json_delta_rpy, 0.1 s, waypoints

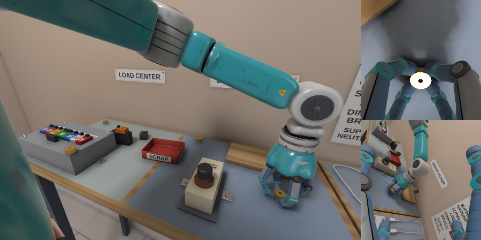R 403 -236 1166, 3 100 -7, 100 -3 4, 126, tips 0 -73 123, 72 0 123, 0 72 123, -72 0 123. L 483 116 862, -1 0 -100, 58 -82 -1, 18, tips 0 15 122, 16 0 122, 0 -16 122, -16 0 122. Base. Head 48 22. Camera 138 69 1150, 62 69 -37, 74 -67 0

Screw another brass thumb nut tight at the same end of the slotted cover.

{"right": {"position": {"x": -0.4, "y": 0.4, "z": 0.1}, "rotation": {"roll": 0.0, "pitch": -0.1, "yaw": 0.0}}, "left": {"position": {"x": -0.8, "y": 14.1, "z": 40.0}, "grip": 0.02, "thumb": {"thumb_x": 0.0, "thumb_y": -18.2, "thumb_z": -10.8}, "index": {"index_x": -24.2, "index_y": 0.0, "index_z": -15.7}, "middle": {"middle_x": 0.0, "middle_y": 23.8, "middle_z": -14.9}, "ring": {"ring_x": 25.2, "ring_y": 0.0, "ring_z": -15.7}}, "head": {"pan": -0.2, "tilt": 0.0}}
